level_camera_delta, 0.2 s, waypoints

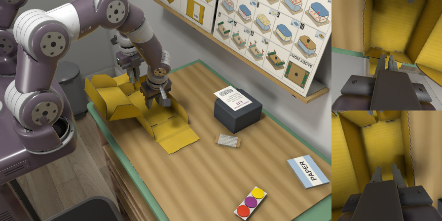R -90 759 894, -18 94 29, 85 0 53, 31. L -165 739 1018, 1 100 1, -85 2 -53, 13. Base. Camera 814, -4 67 74, 100 6 0

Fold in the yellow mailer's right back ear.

R505477495483500490488 L498508500499500501501 B500500500
